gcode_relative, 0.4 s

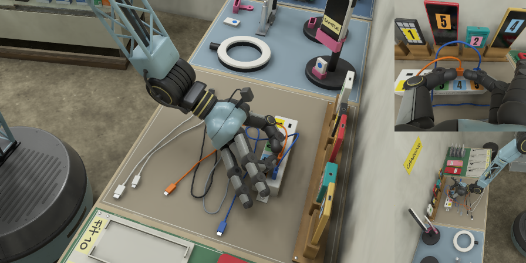R 999 -29 58, 90 -8 -44, -8 -100 2, 12, tips 0 -19 158, 30 122 159, 0 17 160, -30 123 158. Camera 1022 -598 721, -23 64 -73, 94 33 -1

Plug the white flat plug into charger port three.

G91 G1 X-4.3 Y0.6 Z4.0 A0.0 B0.0 C0.0 S20.5
M100 (thumb) 0.0 -3.5 0.2
M100 (middle) 0.0 4.3 -0.4
